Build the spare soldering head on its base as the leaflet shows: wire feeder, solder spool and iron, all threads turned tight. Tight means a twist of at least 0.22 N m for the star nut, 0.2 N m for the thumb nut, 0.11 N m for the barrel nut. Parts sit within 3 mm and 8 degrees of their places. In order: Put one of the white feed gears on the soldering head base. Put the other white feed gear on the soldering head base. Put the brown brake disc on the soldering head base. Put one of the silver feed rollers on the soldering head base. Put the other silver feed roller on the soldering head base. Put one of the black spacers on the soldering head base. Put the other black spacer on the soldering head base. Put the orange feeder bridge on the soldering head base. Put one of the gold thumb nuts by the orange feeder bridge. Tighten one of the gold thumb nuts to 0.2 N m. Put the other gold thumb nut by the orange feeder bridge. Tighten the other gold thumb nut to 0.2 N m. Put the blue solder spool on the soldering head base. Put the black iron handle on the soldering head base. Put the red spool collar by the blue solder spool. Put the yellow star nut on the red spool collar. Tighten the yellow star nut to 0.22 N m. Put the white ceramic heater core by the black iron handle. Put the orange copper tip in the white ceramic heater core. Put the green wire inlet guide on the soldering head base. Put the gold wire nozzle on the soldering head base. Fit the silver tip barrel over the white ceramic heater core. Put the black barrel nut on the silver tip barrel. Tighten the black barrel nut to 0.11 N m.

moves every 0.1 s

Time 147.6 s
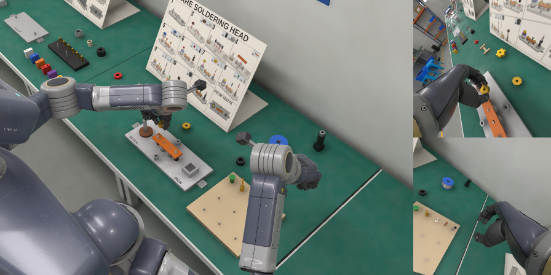C548 R550726414500600500573500568030t515524624i524569625m506569625r490540566l478539559e525714328 L465755493500600501563501422017t515470624i525437625m506438625r490457556l478458551e404711474

L492495486499473500500e515452500
L493497485499474500500e515462495
L494500488499479500500e512477494
L496503492499485500500e510489494
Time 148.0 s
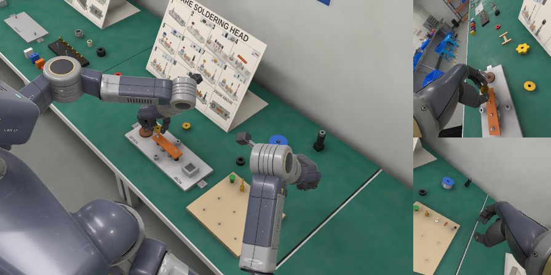C548 R550726414500600500573500568030t515524624i524569625m506569625r490540566l478539559e525714328 L463754488500600501586501449017t515470624i525437625m506438625r490457556l478458551e410695473

L497502496
L498500498500498500500
hold
hold
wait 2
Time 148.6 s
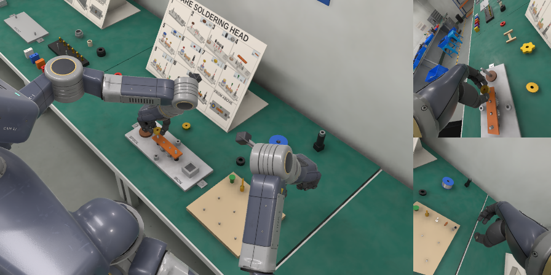C548 R550726414500600500573500568030t515524624i524569625m506569625r490540566l478539559e524714328 L463755487500600501588501453017t515470624i525437625m506438625r490457556l478458551e411694473

hold
L498500499
hold
L499500500
hold
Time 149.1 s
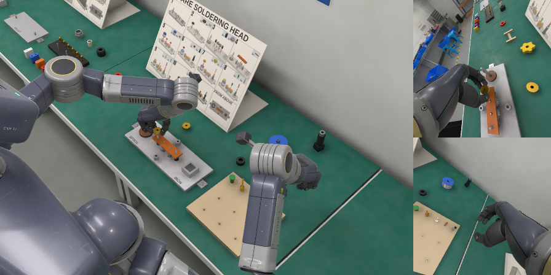C548 R550726414500600500573500568030t515524624i524569625m506569625r490540566l478539559e525714328 L463755487500600501588501453017t515470624i525437625m506438625r490457556l478458551e411694473

hold
L498500499499500500500
L498501499
L498502499499500501500i497509497
L498503499e503497498
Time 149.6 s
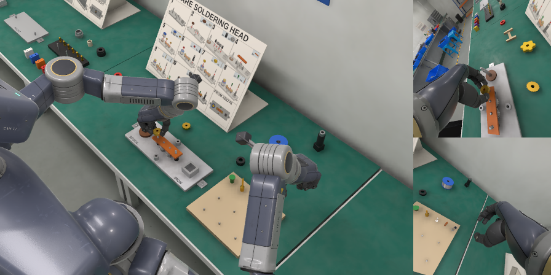C548 R550726414500600500573500568030t515524624i524569625m506569625r490540566l478539559e525714328 L463756487499600499588501453017t515471624i524437625m506438625r490457556l478458551e411695472

L499504499e502495498
L499503500e502496499
L499503500e502497499
L499504499e502499499
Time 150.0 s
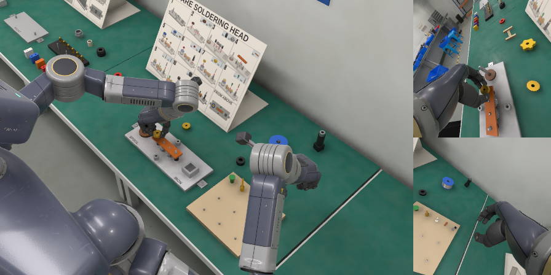C548 R550726414500600500573500568030t515524624i524569625m506569625r490540566l478539559e525714328 L463758487499600499588501453018t515471624i523437625m506438625r490457556l478458551e412693472

L499504499e502498499
Re500501501 L498504499e502497498
L499503499e501497498
L499499500e502501499
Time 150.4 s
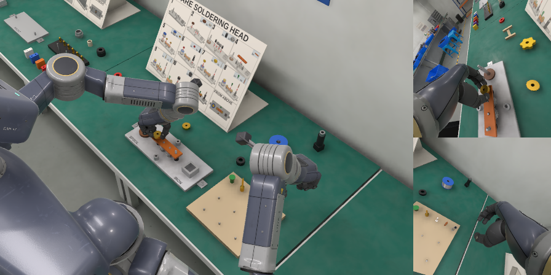C548 R550726414500600500573500568030t515524624i524569625m506569625r490540566l478539559e524714328 L463759487499600500588501453018t516471624i523437625m506439625r490457556l478458551e413691472

hold
hold
hold
Lt500486496m501504498
hold
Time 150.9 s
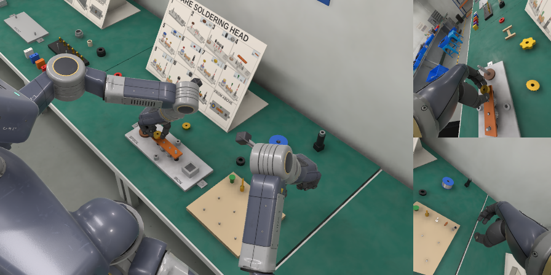C548 R550726414500600500573500568030t515524624i524569625m506569625r490540566l478539559e524714328 L463759487499600499588501453018t515471624i523437625m506438625r490457556l478458551e413692472

L498500499500503500500t500485496i499510497m500505498
L498500499500521499500t501484496i499511497m500506498
L498500500499541499500t501484495
L498500500499551499500e470483517
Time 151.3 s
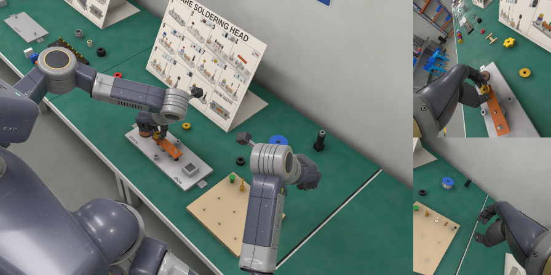C548 R550726414500600500573500568030t515524624i524569625m506569625r490540566l478539559e524714328 L463759487499600499561500420017t515470624i524437625m506438625r490457556l478458551e407689475

L499500500500553499500
L499500499500553499500e463484515
L499500499500553499500
L499500499500553499500e454488512
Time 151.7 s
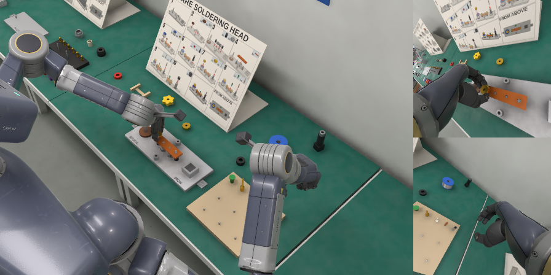C548 R550726414500600500573500568030t515524624i524569625m506569625r490540566l478539559e524714328 L463759487499600500482500402017t515470624i524437625m506438625r490457556l478458551e390682482

L499500499499552499500
L499500499499551500500e455494506
L499500498499549500500e462491502
L498500498499542499500e475490499
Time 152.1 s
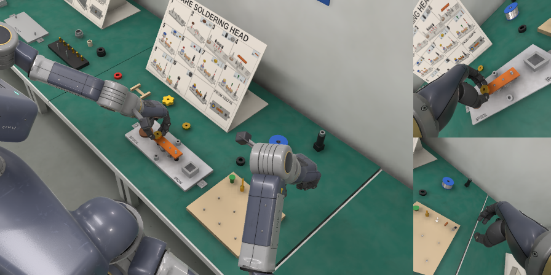C548 R550726414500600500573500568030t515524624i524569625m506569625r490540566l478539559e524714328 L463759487499600500419499441017t515470624i524437626m507437625r490457556l478458551e371678484

L498500499499534499500
L499500499499529500500
L499500499499527500500
L499500499499527499500
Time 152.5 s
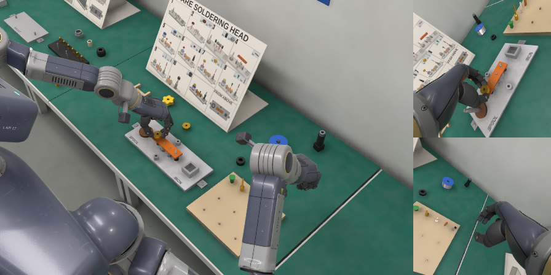C548 R550726414500600500573500568030t515524624i524569625m506569625r490540566l478539559e524714328 L463759487499600500401499483017t514470624i524437626m507437626r490457556l478458551e364679484

L499500499499528500500e490547504
L499500499500529500500e496553502
L499500499500531500500
L499500499500537500500
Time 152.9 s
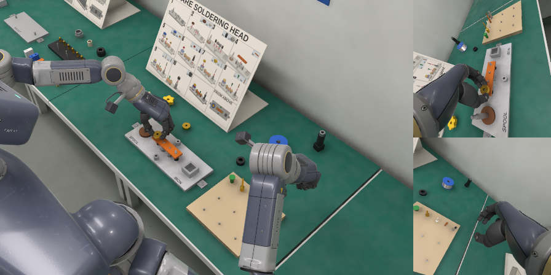C548 R550726414500600500573500568030t515524624i524569625m506569625r490540566l478539559e525715328 L463759487499600500404499529017t514470624i524437626m507437625r490457556l478458551e362698485

L499500499500543500500
L499500499500548500500e542510497
L499500499500551500500
L498500499501553500500e562494491
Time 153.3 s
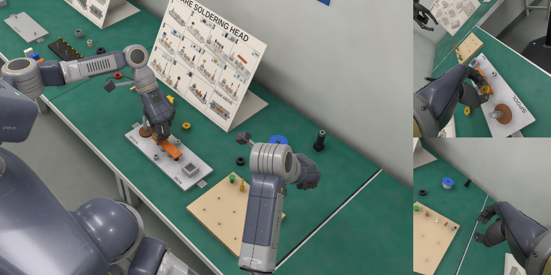C548 R550726414500600500573500568030t515524624i524569625m506569625r490540566l478539559e525714328 L463759487500600500449500586017t514470624i524438626m506438625r490457556l478458551e379704484

L498500499501552500500
L498499499500535501500t503484496i498511496
L498499499500514501500
hold
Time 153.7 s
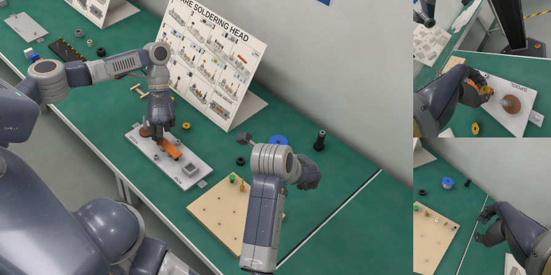C548 R550726414500600500573500568030t515524624i524569625m506569625r490540566l478539559e524714328 L463759487500600499490501599018t515472625i523438625m506439625r490457556l478458551e397702480

hold
Lt502485496i499508497m500504498
Lt501494498i500503499m500502499
Lt500501500i500499500m500499500
Lt500502500i500498500m500498500
Lt500503500i500497500m500497500
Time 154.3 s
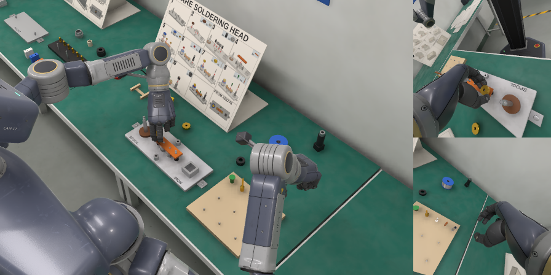C548 R550726414500600500573500568030t515524624i524569625m506569625r490540566l478539559e524714328 L463759487500600500489500599022t515474625i523436625m506437625r490457556l478458551e397702480

Lt500504500i500496500m500496500
Lt500504500i500495500m500493500r500502503l500501503
L499500499t500502500i500496500r500501503
Lm500497500r500502507l501502506
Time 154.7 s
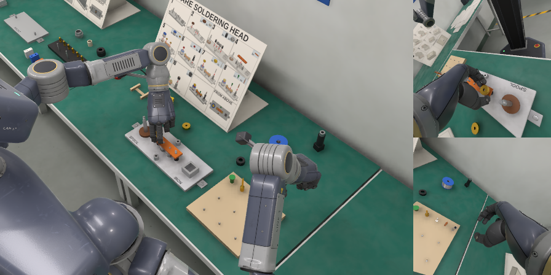C548 R550726414500600500573500568030t515524624i524569625m506569625r490540566l478539559e524714328 L463759487500600500489500599031t515477625i524431625m507430625r490458559l478459553e397702480

Lt500499500r500500504l500501503
Lr500501503
Lr500500502l500500502
L498499500500498500500
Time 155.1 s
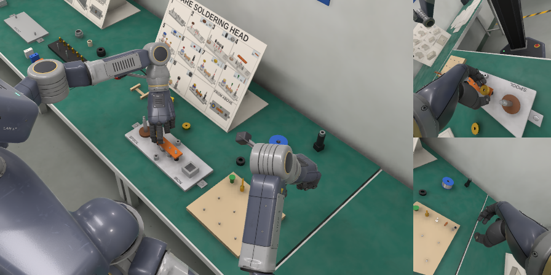C548 R550726414500600500573500568030t515524624i524569625m506569625r490540566l478539559e524714328 L463759487500600500489500599030t515476625i524431625m506430625r490459563l478460557e397702480

L498500500501481500500r500500502e477502508
L499500500501460500500r500500502l501500502
L497499500500450499500e441508513
L497499500500447499500e442501509
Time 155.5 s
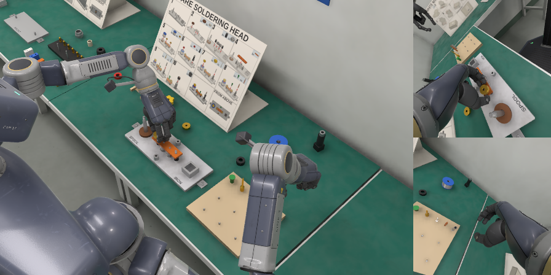C548 R550726414500600500573500568030t515524624i524569625m506569625r490540566l478539559e524714328 L463759487499600501435499576030t515476625i524431625m506430625r490459565l479460559e380704484

L499499499500449499500r500501501l500501501
L500498499500453499500e461486502
L500498499500458499500e475473502
L499500499500464499500
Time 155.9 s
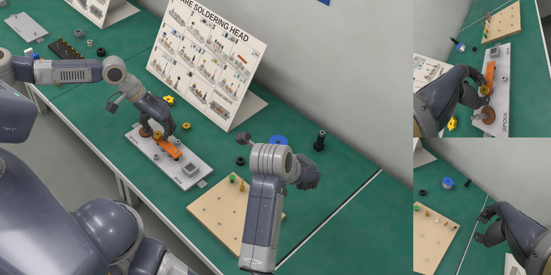C548 R550726414500600500573500568030t515524624i524569625m506569625r490540566l478539559e525714328 L463759487499600500401499517030t515476625i524431625m506430625r490460566l478461560e363697485

L498500499500468499500
L498499500500469499500e503464499
L499499499500470500500e514458497
L500499498499472500500e518466496
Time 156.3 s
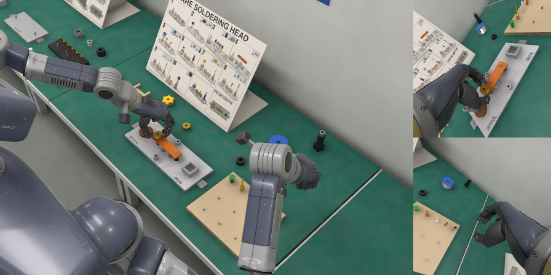C548 R550726414500600500573500568030t515524624i524569625m506569625r490540566l478539559e524714328 L462759487499600500404499471030t515476625i524431625m506430625r490460566l478461560e364681485

L500500499499472500500
L499499500500470500500
L499499500500464500500e523499499
L499499499500458499500
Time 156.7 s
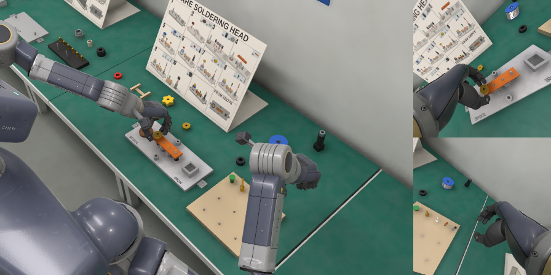C548 R550726414500600500573500568030t515524624i524569625m506569625r490540566l478539559e524714328 L463759487499600499430499428030t515476625i524431625m506430625r490460566l478461560e371676484

L500499500501453500500e538505497
L500500500500449500500e547506493
L499500499500446500500
L498500499500446501500e548514487
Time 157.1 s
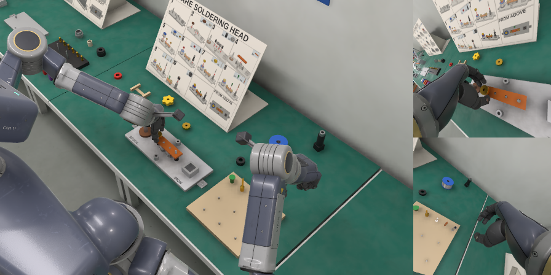C548 R550726414500600500573500568030t515524624i524569625m506569625r490540566l478539559e524714328 L463759487501600500502500400030t515476625i524431625m506430625r490460566l478461560e389679482

L498500499500446501500
L499500499500446501500e539520484
L498501498499446501500
L498500498499447500500e530519483
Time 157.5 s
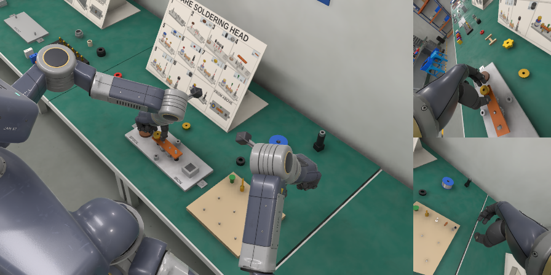C548 R550726414500600500573500568030t515524624i524569625m506569625r490540566l478539559e524714328 L463759487501600500575500434030t515476625i524431625m506430625r490460566l478461560e407688475

L498500498499464500500
L498500499500486501500
hold
hold
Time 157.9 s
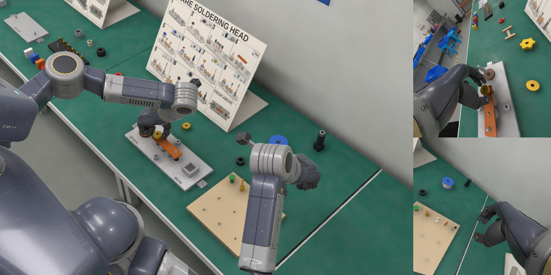C548 R550726414500600500573500568030t515524624i524569625m506569625r490540566l478539559e524714328 L463759487500600500588500452030t515476625i524431625m506430625r490460566l478461560e412691472

L499500499499500499500t500498500i500501500m500502500
Lt500494500i500504500m500505500
L499500500500500500500
Lt500495500i500504500m500505500
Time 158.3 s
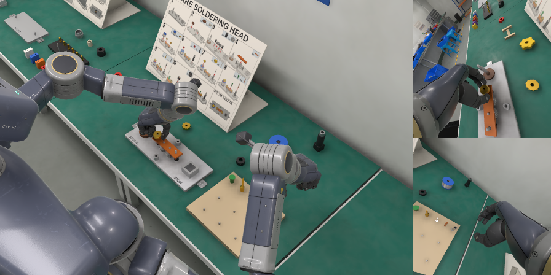C548 R550726414500600500573500568030t515524624i524569625m506569625r490540566l478539559e524714328 L463759487500600500588500452022t515472625i524434625m506435625r490460566l478461560e412691472

Lt500500499i500505500m500505500
Lm500505500
Lt500498500i500500499m500501500
Lt501490498i500501499m500502498r500500499l501499499
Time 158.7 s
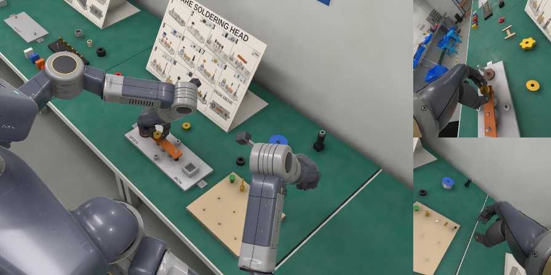C548 R550726414500600500573500568030t515524624i524569625m506569625r490540566l478539559e524714328 L463759487500600500588500453021t515473625i524436625m507437626r490460566l478461560e412691472

Lt502483496i499504498m499504497r500500497l501500497
L499499499500503500500t502483495i499506499m499506497
L498499500500523500500t501485496r500500497l501500497
L498499501500544499500i499507498m500507497r500500497l501499497e477483514
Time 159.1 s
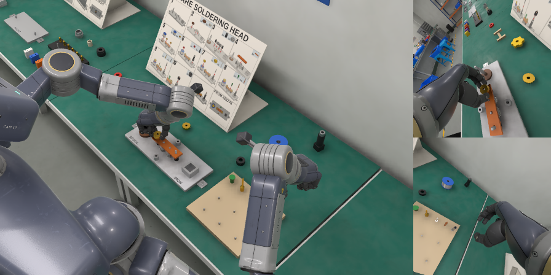C548 R550726414500600500573500568030t515524624i524569625m506569625r490540566l478539559e524714328 L463759487500600500573500432018t516470624i524436625m506437625r490460563l479461556e410690473

L498499501500552499500t500485496i499508498
L498499500500552500500t501484495m500508497r500500497l500500498e467481515
L499499500500552500500r500500497l500500498
L499499500500553500500l500500498e459485513
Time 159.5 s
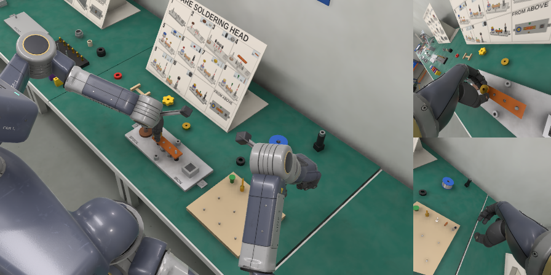C548 R550726414500600500573500568030t515524624i524569625m506569625r490540566l478539559e524714328 L463759487499600499501499400018t515470624i524437625m506438625r490460559l479460554e395681480

L499499500500553499500e455486511
L499499500500552499500r500499498l500499498
L499499499500551499500e456495506
L499499499499549500500e466490501
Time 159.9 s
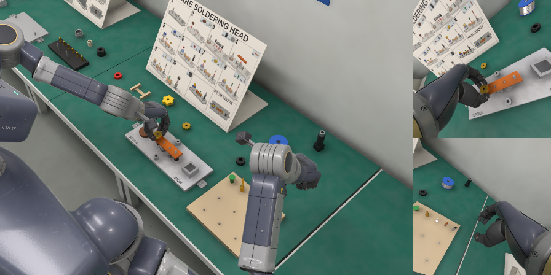C548 R550726414500600500573500568030t515524624i524569625m506569625r490540566l478539559e524714328 L462759487499600500429499430017t515469624i524436625m506437625r490459557l479459551e375676484

L499499499499541500500t500484495m500507497r500499499l500499499e477490499
L499499499499531499500
L499499499499527499500
L500499499499526499500i499508497m500508497r499498499
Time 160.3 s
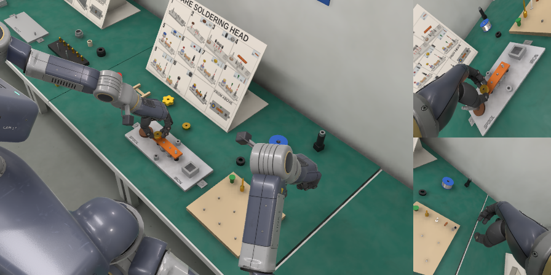C548 R550726414500600500573500568030t515524624i524569625m506569625r490540566l478539559e524714328 L462759487499600500404499472018t514469624i524436625m506437625r490458556l478459551e366675484

L500499499499527499500e486537506
L500499499500529500500e485551505
L500499499500530500500e495556502
L500498499500532500500e503557498
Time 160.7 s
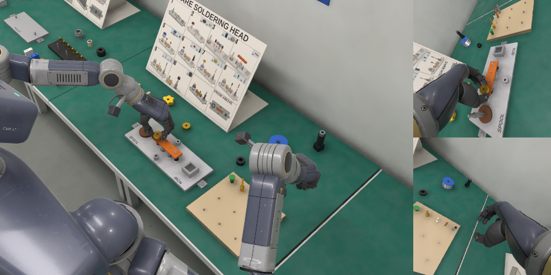C548 R549726414500600500573500568030t515524624i524569625m506569625r490540566l478539559e525715328 L463759487499600500401499516017t514470624i524437625m506437625r490457556l478459551e361694485

L500499499500539500500e518551495
L499499499500546500500
L499499499500551500500
L499500498500553500500
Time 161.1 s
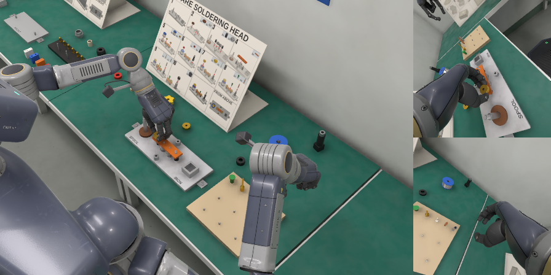C548 R550726414500600500573500568030t515524624i524569625m506569625r490540566l478539559e524714328 L463760487500600500436500577017t514470624i524437625m506437625r490457556l478459551e374709484

L499500498500553500500e561485491
L499499498500550500500
L499498498501531500500t503483495
L499498498501511501500
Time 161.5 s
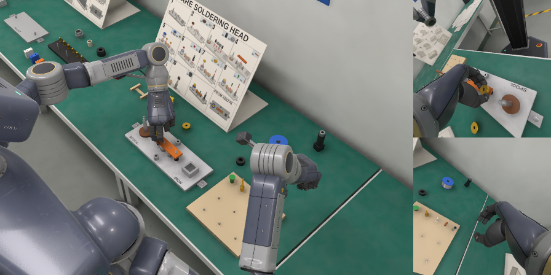C548 R550726414500600500573500568030t515524624i524569625m506569625r490540566l478539559e524714328 L463760487501600500488500599018t515471624i524437624m506438625r490457556l478459551e396704480

hold
hold
L498499499500500500500
hold
